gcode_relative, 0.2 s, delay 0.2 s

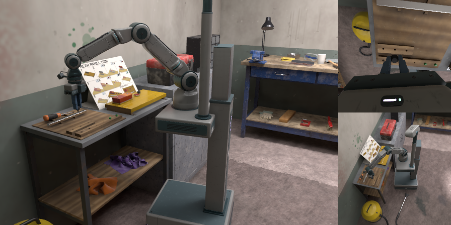R 503 414 978, 0 0 -100, -4 -100 0, 21. Base. Camera -360 1606 1433, 29 -90 -33, -95 -31 0

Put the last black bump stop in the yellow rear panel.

G91 G1 X-5.1 Y-46.7 Z0.3 A0.0 B0.0 C0.0 S0.0
